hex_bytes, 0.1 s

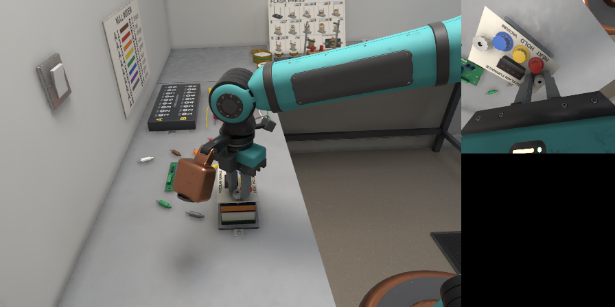R 1 471 557, 0 100 0, 78 0 -62, 24. Base. Camera 1372, -2 56 83, 100 4 0

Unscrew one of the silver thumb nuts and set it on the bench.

7AE8277FC800800800C89800800800
